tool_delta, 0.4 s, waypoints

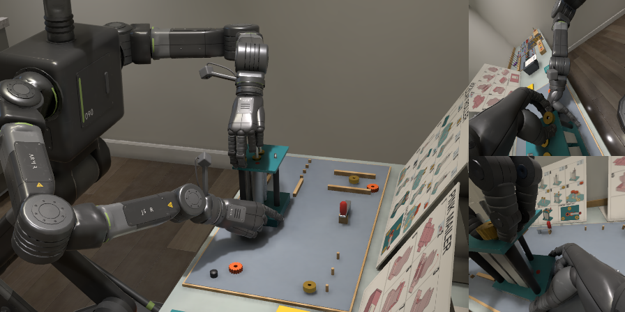R 7 795 1272, 24 64 73, 95 0 -31, 67, tips 15 -8 124, 16 102 125, 6 45 63, -10 43 56, -22 42 51. L -21 653 1287, 1 100 1, 19 -1 98, 23, tips 17 -28 124, 24 -66 125, 6 -65 125, -9 -40 60, -21 -39 54. Base. Camera 821, -3 45 89, 100 6 0

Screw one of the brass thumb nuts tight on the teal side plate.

R500500501500500500485t500526503i500475504m500499501r500500500l501499500 L502500500500500405503t499502500i500499500m500499500r500500502l500500502 B500500500
